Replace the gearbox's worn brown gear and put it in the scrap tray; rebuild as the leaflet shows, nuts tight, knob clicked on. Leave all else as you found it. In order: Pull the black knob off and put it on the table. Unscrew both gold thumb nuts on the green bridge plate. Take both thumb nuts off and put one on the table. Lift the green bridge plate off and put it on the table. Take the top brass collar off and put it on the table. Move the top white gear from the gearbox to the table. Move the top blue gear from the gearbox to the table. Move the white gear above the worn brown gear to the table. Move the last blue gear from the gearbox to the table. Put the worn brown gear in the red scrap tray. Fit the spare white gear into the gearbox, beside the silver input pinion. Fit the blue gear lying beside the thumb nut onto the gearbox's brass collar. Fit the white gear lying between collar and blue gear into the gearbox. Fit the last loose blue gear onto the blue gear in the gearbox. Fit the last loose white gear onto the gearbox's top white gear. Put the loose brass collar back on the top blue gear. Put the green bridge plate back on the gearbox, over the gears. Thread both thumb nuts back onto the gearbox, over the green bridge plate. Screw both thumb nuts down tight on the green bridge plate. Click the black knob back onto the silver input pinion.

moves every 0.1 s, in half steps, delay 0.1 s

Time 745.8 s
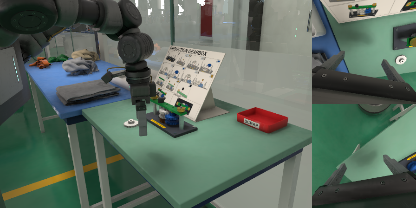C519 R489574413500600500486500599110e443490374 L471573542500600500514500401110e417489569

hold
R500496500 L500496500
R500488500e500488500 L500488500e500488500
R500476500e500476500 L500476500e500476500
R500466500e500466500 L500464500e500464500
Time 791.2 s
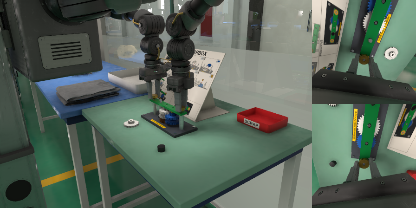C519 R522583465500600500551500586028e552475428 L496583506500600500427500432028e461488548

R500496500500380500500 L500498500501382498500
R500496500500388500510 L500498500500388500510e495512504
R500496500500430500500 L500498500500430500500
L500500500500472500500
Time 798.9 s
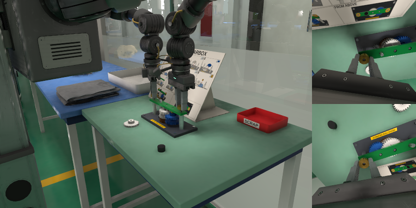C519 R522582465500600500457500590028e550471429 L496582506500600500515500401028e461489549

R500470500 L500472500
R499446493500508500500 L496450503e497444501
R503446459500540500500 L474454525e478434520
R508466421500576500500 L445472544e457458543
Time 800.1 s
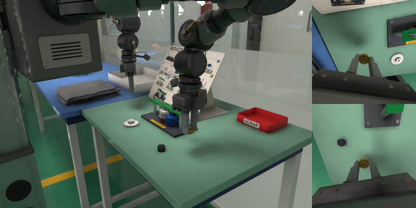C519 R526591430499600500579501562028e562490393 L468582531500600500515500401028e433484572

R499554497 L473514526
R500526500
R500508500500500500500
R501502498
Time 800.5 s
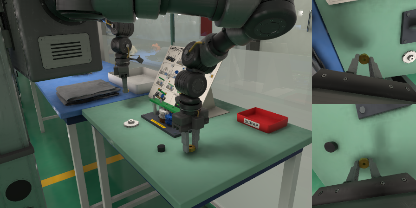C519 R526604428500600500584500554028e561500391 L461585537500600500515500401028e424487576

hold
hold
hold
hold
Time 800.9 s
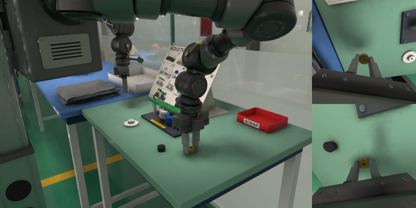C519 R526604428500600500584500554028e561500391 L461585537500600500515500401028e424487576

R500500500500500500516
hold
hold
hold
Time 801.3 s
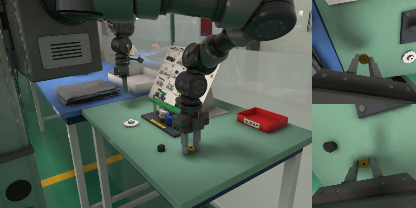C519 R526604428500600500584500554042e561500391 L461585537500600500515500401028e424487576

hold
hold
R500484500
R500464500
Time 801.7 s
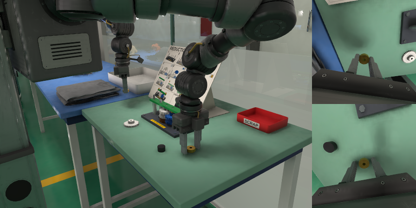C519 R526604428500600500584500554044e561500391 L461585537500600500515500401028e424487576

R499438506
R494418515
R488412536
R483418559
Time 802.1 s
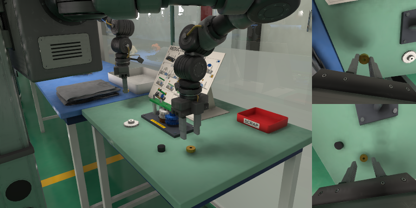C519 R525589430500600500584500554044e562491392 L461585537500600500515500401028e424487576

R478432577e486436583
R472448587e479448593
R470462595e473462594
R470476600
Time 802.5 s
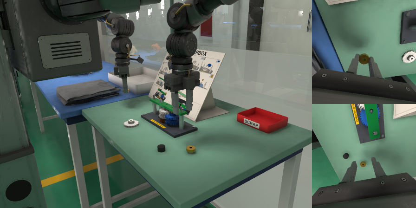C519 R520576447500600500584500554044e559478408 L461585537500600500515500401028e425487576

R471486602
R469496601
R468502603
R470506600
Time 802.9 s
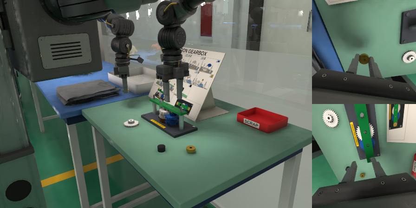C519 R514574469500600499584500554044e551476428 L461585537500600500515500401028e425487576

R474518584
R481534562502502501500
R490550531
R499556511e490538515
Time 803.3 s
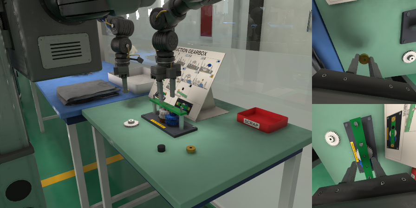C519 R509579485499600499584501554044e543480442 L461585537500600500515500401028e424487576

R503540499
R501520498
R498506499501500498500
hold
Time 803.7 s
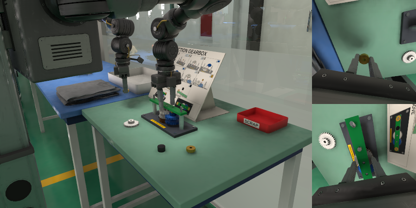C519 R509586485500600500585501553044e542486444 L461585537500600500515500401028e424487576

hold
R503500499500500500460
R503500499500500500460
R500500500500500500460
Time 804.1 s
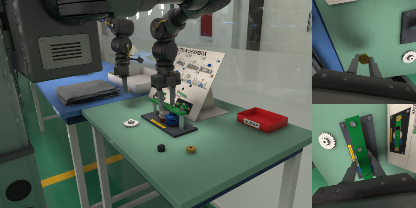C519 R509586485500600500585500553044e542486445 L461585537500600500515500401028e424487576

R498498499500500500462
hold
hold
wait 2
R500478500
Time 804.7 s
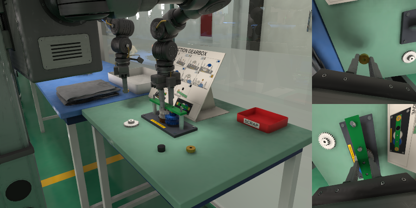C519 R509586485500600500584500553030e542486445 L461585537500600500515500401028e424487576

R500458500
R500446500
R494444495
R474454473
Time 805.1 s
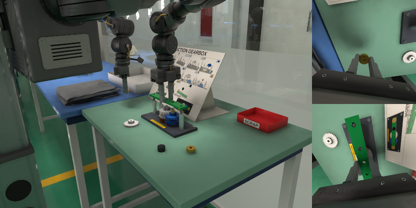C519 R509579485500600500584500553030e542481444 L461585537500600500515500401028e424487576

R450470449
R434496432
R428518426
R429534429e485534524
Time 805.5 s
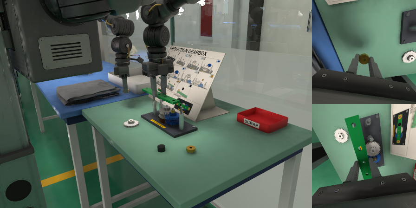C519 R500573476500600500585500553030e542477443 L461585537500600500515500401028e424487576

R430542432e475540534
R430546432e467548541
R435550434e461560540
R445564442e464578533
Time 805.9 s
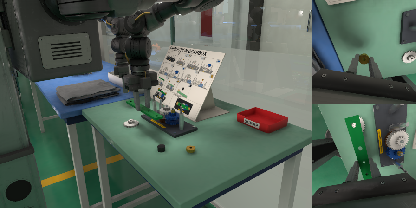C519 R485581461500600500585500553030e537485449 L461585537500600500515500401028e424487576

R458580455e471590521
R476582476
R491572491
R499550497
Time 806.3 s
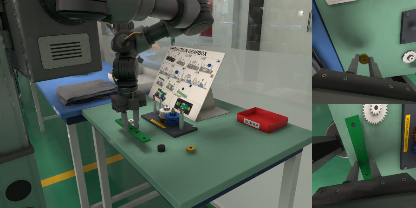C519 R476597452500600500585500553030e531503454 L461585537500600500515500401028e424487576

R501526498
R500510500
hold
hold
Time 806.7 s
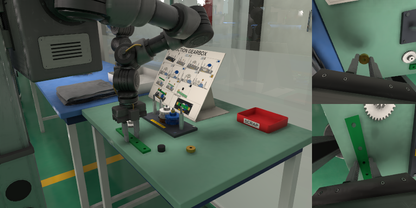C519 R476604452500600500585500553030e531510452 L461585537500600500515500401028e424487576

R500500500500500500515
hold
hold
hold
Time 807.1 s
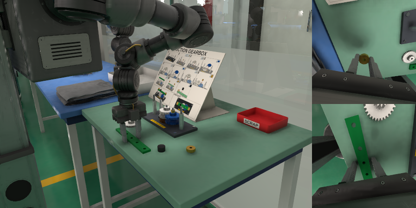C519 R476604452500600500584500553045e531510452 L461585537500600500515500401028e424487576

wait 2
R500484500
R500464500
R505440503
R513422509500500500485
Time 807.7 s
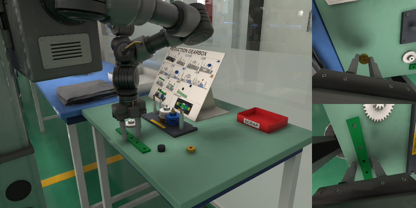C519 R476601452500600500584500553045e531507453 L461585537500600500515500401028e424487576

R535422523
R558434535
R573452545e550432447
R581464552
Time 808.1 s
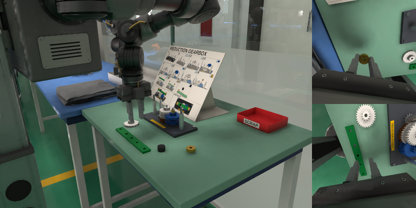C519 R483585456500600500584500554030e537491450 L461585537500600500515500401028e424487576

R583470553
R585472554
R585482554
R581494552
